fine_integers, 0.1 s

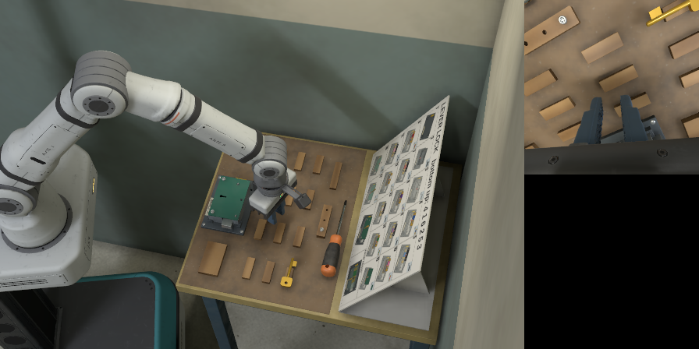R 606 -32 61, -1 0 -100, -65 -76 1, 20. Base. Camera 645 -918 1544, -4 56 -83, 100 -6 -8
60584,-3175,6111,29450,-10828,-106,1953,0,0,0

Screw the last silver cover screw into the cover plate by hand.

63429,-3934,5915,31200,-3578,-65,1953,1,0,2
